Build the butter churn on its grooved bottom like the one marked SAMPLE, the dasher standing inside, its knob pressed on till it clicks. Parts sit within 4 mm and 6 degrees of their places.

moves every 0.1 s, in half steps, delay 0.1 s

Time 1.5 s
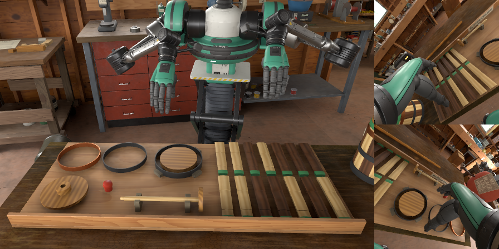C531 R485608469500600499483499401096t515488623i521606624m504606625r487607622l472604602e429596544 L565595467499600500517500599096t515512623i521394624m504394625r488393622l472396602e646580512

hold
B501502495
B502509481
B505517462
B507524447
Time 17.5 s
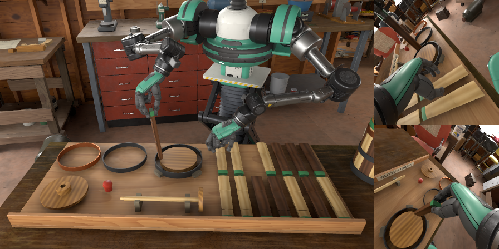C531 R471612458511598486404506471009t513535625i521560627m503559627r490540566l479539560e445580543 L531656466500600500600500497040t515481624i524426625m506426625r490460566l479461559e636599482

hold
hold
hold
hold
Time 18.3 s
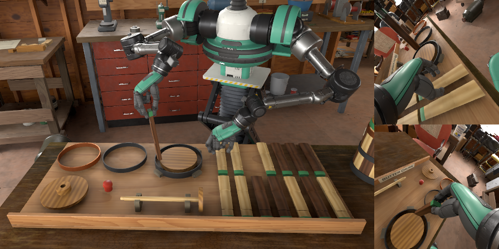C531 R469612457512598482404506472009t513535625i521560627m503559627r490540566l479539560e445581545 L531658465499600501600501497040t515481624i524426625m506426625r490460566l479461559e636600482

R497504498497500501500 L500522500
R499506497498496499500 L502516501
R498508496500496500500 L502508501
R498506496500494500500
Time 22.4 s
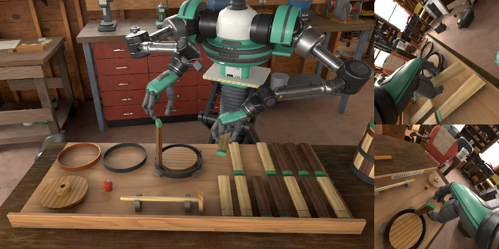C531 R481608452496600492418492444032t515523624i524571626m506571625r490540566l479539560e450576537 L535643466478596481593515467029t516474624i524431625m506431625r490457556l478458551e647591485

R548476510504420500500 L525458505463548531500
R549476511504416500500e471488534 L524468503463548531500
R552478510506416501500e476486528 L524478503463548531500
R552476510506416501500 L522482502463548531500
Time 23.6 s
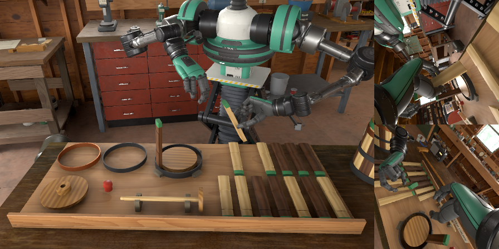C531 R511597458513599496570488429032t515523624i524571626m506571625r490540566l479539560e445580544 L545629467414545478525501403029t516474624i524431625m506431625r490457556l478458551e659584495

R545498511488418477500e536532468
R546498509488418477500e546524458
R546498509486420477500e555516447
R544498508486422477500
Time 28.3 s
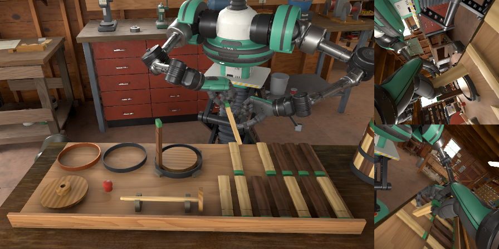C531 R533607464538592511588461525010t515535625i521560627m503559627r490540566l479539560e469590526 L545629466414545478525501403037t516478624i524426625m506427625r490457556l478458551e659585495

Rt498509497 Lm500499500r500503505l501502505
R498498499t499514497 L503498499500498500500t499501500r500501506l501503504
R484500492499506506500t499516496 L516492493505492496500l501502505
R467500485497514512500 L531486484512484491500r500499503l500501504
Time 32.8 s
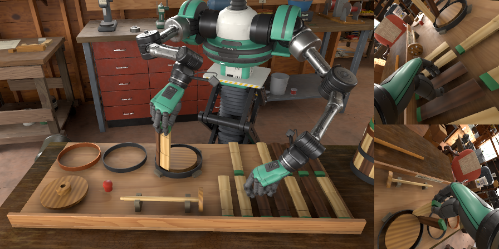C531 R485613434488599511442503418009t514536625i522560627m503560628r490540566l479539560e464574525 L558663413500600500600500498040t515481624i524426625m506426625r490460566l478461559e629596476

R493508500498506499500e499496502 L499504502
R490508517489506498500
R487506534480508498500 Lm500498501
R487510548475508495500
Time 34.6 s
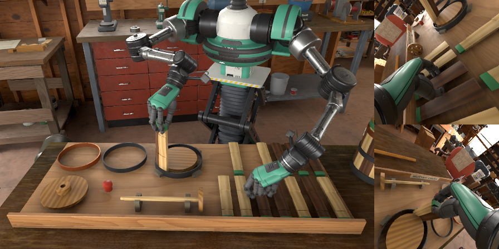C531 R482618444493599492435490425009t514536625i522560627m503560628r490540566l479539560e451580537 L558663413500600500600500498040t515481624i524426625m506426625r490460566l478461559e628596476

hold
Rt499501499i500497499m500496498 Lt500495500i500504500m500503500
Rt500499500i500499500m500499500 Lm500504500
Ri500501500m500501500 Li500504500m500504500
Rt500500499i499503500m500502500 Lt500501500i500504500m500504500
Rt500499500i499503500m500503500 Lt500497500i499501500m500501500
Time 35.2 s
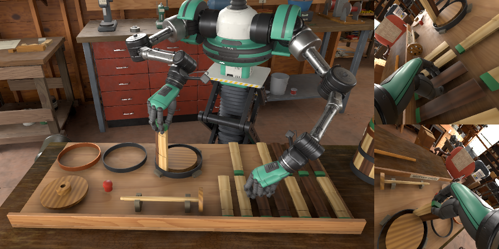C531 R482618444493599492435490425012t514534625i522561627m503561628r490540566l479539560e451580537 L558663414500600500600500498033t515477624i524430625m506430625r490460566l478461559e628596476

Rt500498500i499503500m500503500 Lt501488498i499504499m500504499r500500498l501499499
Rt501493500i501506499m501506499 Lt502478494i499507498m500507497r500500497l501499497
Rt501490499i502509498m502509498 Lt502478493i499510497m500510496r500500497
Ri502507498m502506498 Lt502478494i499512497m500512496r500500497l501500497
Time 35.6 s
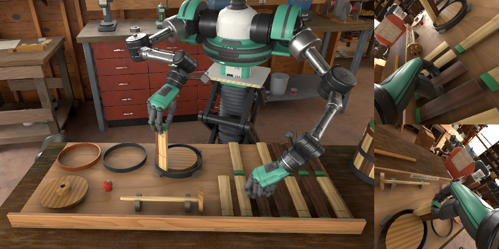C531 R482618444493599493435490425022t514529625i521566627m504566627r490540566l479539560e451580537 L558663414500600500600500498029t515474624i524430625m506430625r490460564l479460557e628596476

Ri502503500m502503499 Lt502480494r500500497
Ri501500500 Lr500500497l500500498
Rm501500500 Lt502479494r500500497l500500498
hold
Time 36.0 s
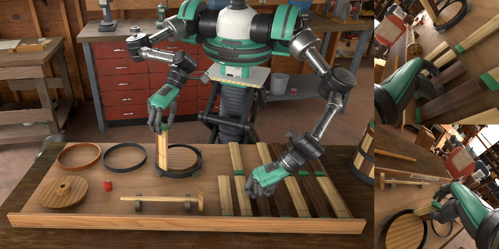C531 R482618444493599492435490425033t514523624i523571626m506571626r490540566l479539560e451580537 L558663414500600500600500498029t515475624i524431625m507431625r490460560l479460554e628596476

Lr500499497l500499498
hold
hold
R500490500 L502492501r499499499l500499499
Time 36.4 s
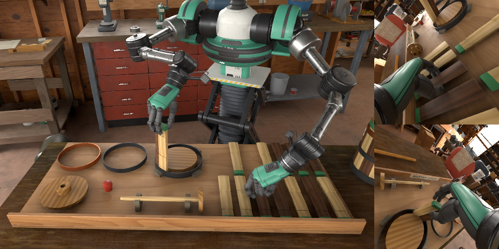C531 R482618444493599492435490425033t514523624i523570625m506571626r490540566l479539560e451580537 L558663414500600500600500498029t515475624i524431625m507431625r490459557l479459552e628596476

R500474500 L502476501
R502462501 L498454511495506504500
R502458501 L495436525489514510500r500498499e543474507
R505464503500492500500 L494428545481526516500
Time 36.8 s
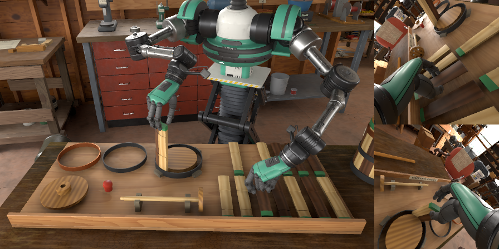C531 R482612444493599492435490425033t514523624i523570625m506571626r490540566l479539560e451578536 L557656416497600496600502493029t515475624i524431625m507431625r490458556l478459551e633593477

R513474505502480501500e489484507 L490428564472536523500
R523482512503462499500e480486518 L487434576465544528500
R536480514505444499500 L487440581463548531500
R545476518505430499500 L487450581463548531500
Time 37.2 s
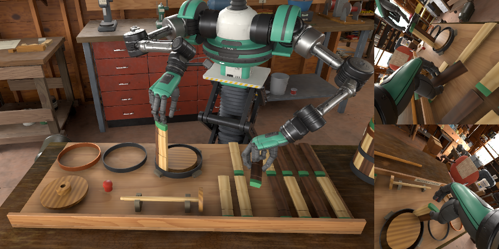C531 R487607446495600493456492411033t514523624i523570625m506571626r490540566l479539560e448575539 L554641429476594477592514463029t515475624i524431625m507431625r490457556l478459551e647588484

R551474519505422499500 L488464579464548532500
R553474520507420497500 L487476576464548532500
R551474519507420497500 L487480576463548531500
R550474518505420496500e495490504 L485482575463548531500
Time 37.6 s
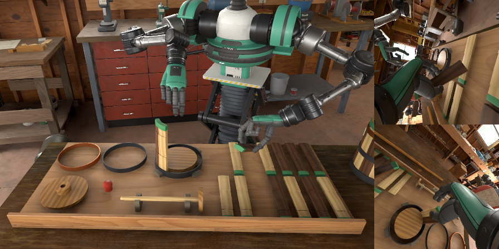C531 R496603450498600496503496400033t514523624i523570625m506571626r490540566l479539560e445575542 L551635443451581467574518435029t515475624i524431625m507431625r490457556l478459551e654586489

R551474519505420496500e502494497 L486484573463548531500
R549478520502420492500 L487484572464548530500
R549486520497420486500 L487484572464548530500
R546492521493422480500 L487486560470542526500
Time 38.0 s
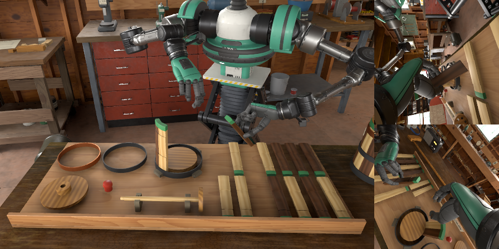C531 R508598454504600498562496421033t514523624i523570625m506571626r490540566l479539560e446576541 L547630460423556471540508409029t515475624i524431625m507431625r490457556l478459551e659584495

R544494520491424476500 L490490543477530519500
R543496518489426475500 L494494526486518512500
R544498517489424475500
R545498518489424475500 L500500504499504502500
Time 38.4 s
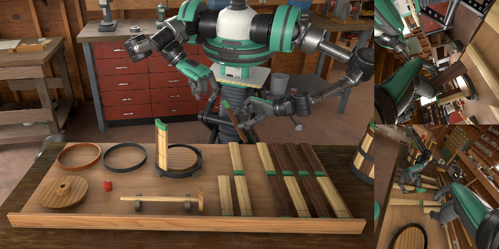C531 R517597458522598499591479464033t514523624i523570625m506571626r490540566l479539560e452583537 L545629466414545477525500403029t515475624i524431625m507431625r490457556l478459551e659586495

R546498516488424474500
R545502515488430477500 L500500500
R540506515491440480500e556498457
R531508511495458485500
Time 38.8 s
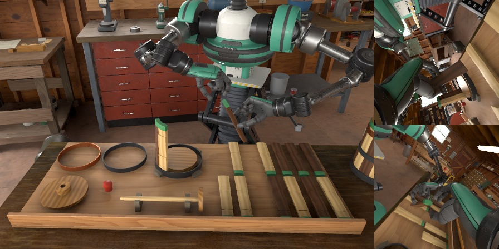C531 R527597462537593507592463513033t514523624i523570625m506571626r490540566l479539560e464585528 L545629466413545478525500403029t515475624i524431625m507431625r490457556l478459551e659586495

R519510507497478493500
R510510503499490497500
R503506502
R502502501
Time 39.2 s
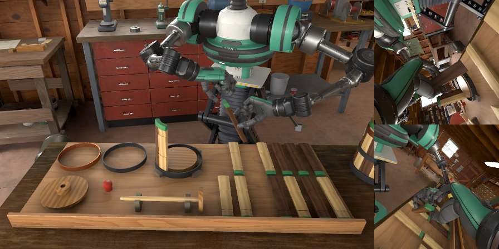C531 R530599463539591510588459524033t514523624i523570625m506571626r490540566l479539560e467585526 L545629466413545478525500403029t515475624i524431625m507431625r490457556l478459551e659586495

hold
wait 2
R503510502t501500500m500499499
R507522504t501506500i500497500m500496499r500500499l500500499
R510532506t500501500i500498500m500498500r499500500l501500500
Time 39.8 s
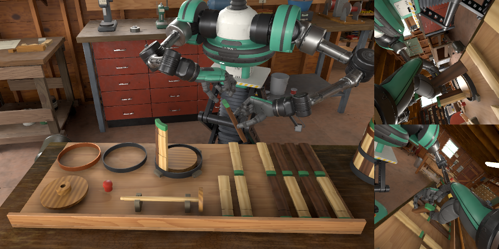C531 R530600463539591510588460523032t515523624i523570625m506570625r490540566l479539560e467587526 L545629466413545478525500403029t515475624i524431625m507431625r490457556l478459551e659586495

R513532505t500504500i500498500m500498500
R513530505t501511497i500494498m500494498r500501498l500500498
R511522504t500502500i500499500m500499500r501500500l500499500
R505514503t500497501m500501501r500500501l500500501
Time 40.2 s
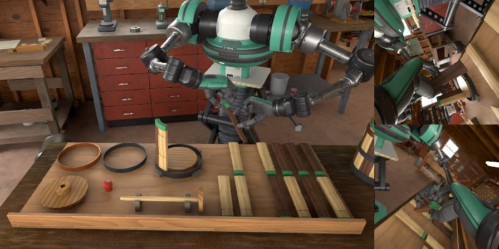C531 R533606464539591510588459523018t516532623i523565624m506565624r490540565l479539558e468590527 L545629466413545478525500403029t515475624i524431625m507431625r490457556l478459551e659586495

R502504501i500503501
hold
Rm500501500
Rt501508500i498496500m498495500
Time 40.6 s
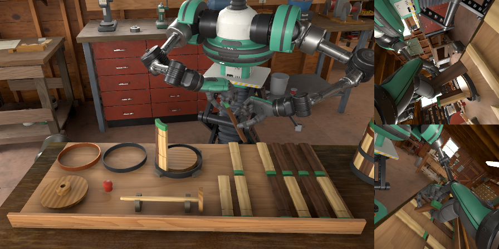C531 R533608464539591510588459523026t515527624i523568625m506567625r490540566l479539560e468591527 L545629466413545478525500403029t515475624i524431625m507431625r490457556l478459551e659586495

Rt500508501m498495501
Rt501509500i499496500m498495501
Ri500496500m499495500
Rt500504499i500496500m500494499
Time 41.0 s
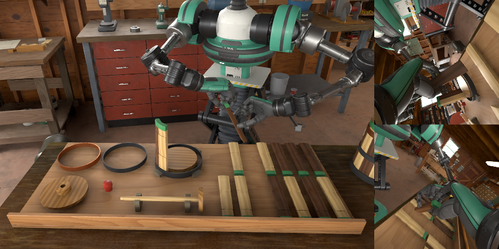C531 R533608464539591510588460523013t516535625i522563625m504562626r490540566l479539560e468591527 L545629466413545478525500403029t515475624i524431625m507431625r490457556l478459551e659586495

Rt500505499i500496500m500494499
Rt500509498i499496500m500494499
Rt500512497i499496500m500493499
Rt500514496i499496500
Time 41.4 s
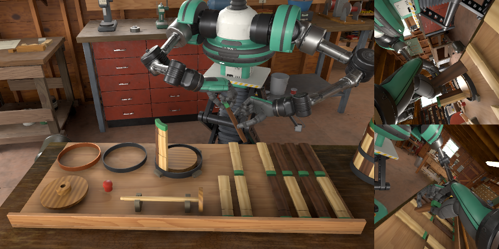C531 R533608464539591510588459523010t516535625i521561626m503560627r490540566l479539560e468591527 L545629466413545478525500403029t515475624i524431625m507431625r490457556l478459551e659586495

hold
Rt499513496i500494499
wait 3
R500500500501500503500
R499502502
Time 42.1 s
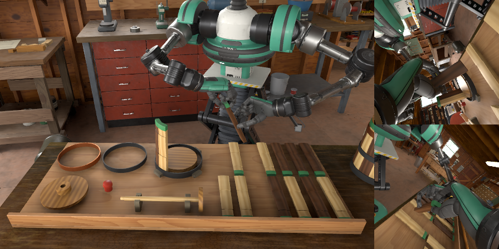C531 R533607464539592510589460523009t515536625i521560627m503560628r490540566l479539560e468591527 L545629466413545478525500403029t516475624i524431625m507431625r490457556l478459551e659586495

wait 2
R502500501
hold
Lt500484496i499508498m499509497
Lt500494499i500503500m499503499
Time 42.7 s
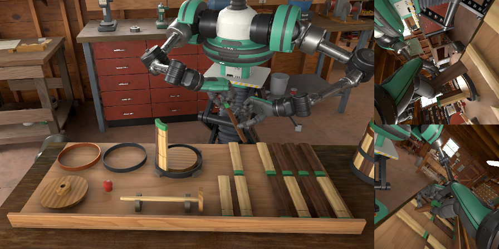C531 R533608464539592510589460523009t515536625i521560627m503560628r490540566l479539560e468591527 L545629466413545478525500403031t516476624i524430625m507430625r490457556l478459551e659586495

Lt500501500i500499500m500499500
Lt500501500i500499500
Lt500501500i500498500m500498500
Lt500502500i500498500m500498500
Lt500503500i500497500m500497500
Li500498500r500502502l500501502
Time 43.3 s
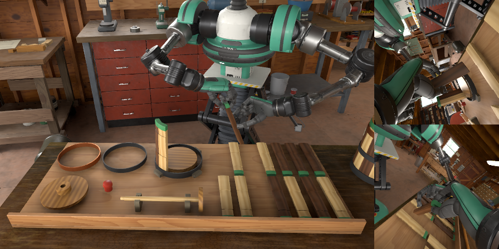C531 R533608464538592510589460523009t515536625i521561627m503560628r490540566l479539560e468591527 L545629466413545478525500403035t516478624i524428625m507428625r490457556l478459551e659586495

Li499499500r500501503l501503503
Lt499501500r500502507l501502505
R497498498500502500500 L503498499501498498500r500500504
R485498491499506506500 L510492492506492494500m499500500r500500502l500500502
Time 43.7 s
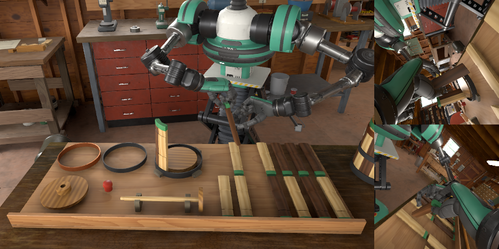C531 R533608464538592510589460523009t515536625i521561627m503560628r490540566l479539560e468591527 L545629466413545478525500403039t516480624i524426625m507426625r490459560l479461555e659586495

R468498483497516512500 L517486482512484491500r500500502l500500502
R454500475497534521500 L517488468522472483500
R447502471498554527500e444482532 L508498451532462475500r500500502
R452500471501568529500 L489512437536456470500r500500502l500500502
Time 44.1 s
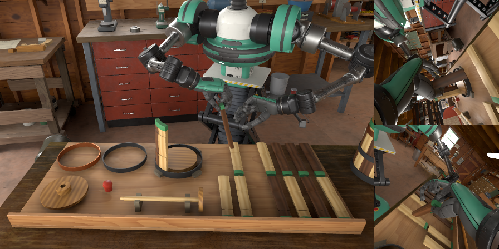C531 R526608460529596503595471508009t515536625i521561627m503560628r490540566l479539560e461588531 L548627461422556472539508408039t515480624i524426625m506426625r490459564l478461558e660582495

R457500474502576527500 L473526428536452470500e463534468
R462500475504582524500 L463534426537452469500r500501501e450538459
R460500474505584519500 L462534424537452469500r500501501
R457502470505584515500 L460536423537452469500
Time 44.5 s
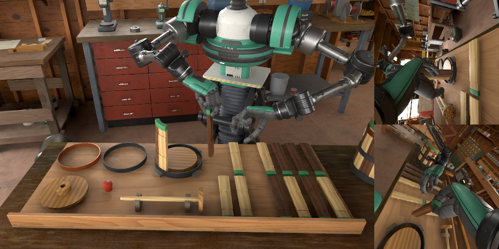C531 R516609454510599494589489455009t515536625i521561627m503560628r490540566l479539560e451583538 L544634446446578468569519430040t515480624i524426625m506426625r490459565l478461560e651589487

R452502467504584512500 L460536423536452468500
R447502464504584512500 L460536423536452468500
R445502460504584512500 L461536421536452470500
R447504459507582511500 L460538418536452470500
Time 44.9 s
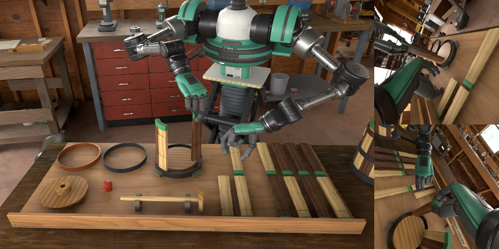C531 R507609448499600495556496417009t515536625i521561627m503560628r490540566l479539560e449580539 L538641433471593476589517457040t515480624i524426625m506426625r490460566l478461560e638593480

R454506461507576511500 L463540422535454469500
R468508464509564512500 L469542435527462474500
R484510469508550514500e542478457 L477546453520472482500
R494508478507532511500 L488540474511484490500
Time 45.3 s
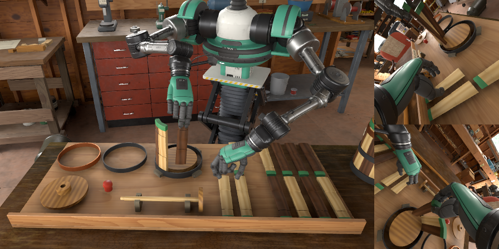C531 R497611439490599503502503400009t515536625i521561627m503560628r490540566l479539560e456575531 L531651417497600497600503492040t515480624i524426625m506426625r490460566l478461560e614595471

R499506486505520508500 L496528491
R501504494504510505500 L500516500498498499500
L499510502
hold
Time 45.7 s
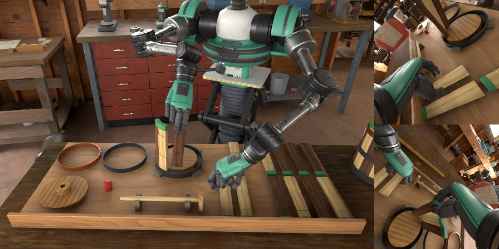C531 R497612436485599508488506401009t515536625i521561627m503560628r490540566l479539560e459573528 L530656415500600500600500497040t515480624i524426625m506426625r490460566l478461560e610596471

R500500500500502500500
hold
hold
hold
